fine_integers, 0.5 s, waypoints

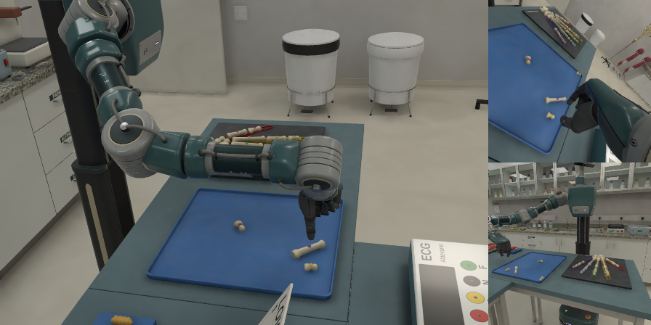R 550 -325 112, -1 0 -100, -8 100 0, 15, tips 15 26 125, 15 67 125, 6 44 74, -10 40 66, -21 39 60. Base. Camera 651 -1130 687, -24 85 -47, 97 24 -6
55026,-32468,11167,1222,-31290,-47,1496,1493,2561,12464,1525,6736,12536,650,4377,7438,-1021,4035,6599,-2148,3936,5953,0,0,0

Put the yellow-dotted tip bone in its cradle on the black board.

55104,-32398,3838,1231,-31340,-39,1485,1489,2566,12465,1511,6743,12532,645,4387,7458,-1019,4025,6567,-2075,3943,5886,10,-4,-2
